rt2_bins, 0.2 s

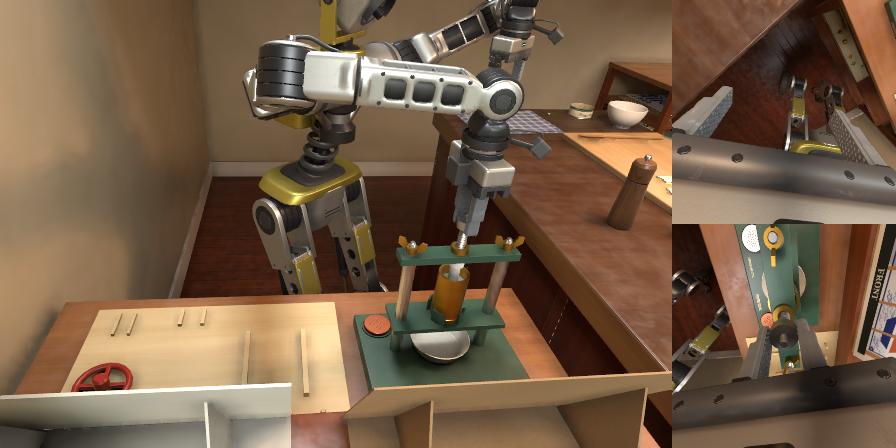R 504 -187 318, 0 0 -100, 85 -53 0, 29. L 318 256 411, 0 0 -100, 0 -100 0, 110. Base. Camera 775 -802 703, -57 63 -54, 72 69 5

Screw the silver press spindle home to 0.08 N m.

0 128 128 128 128 128 128 153 128 128 128 128 128 128 0 128 128 128
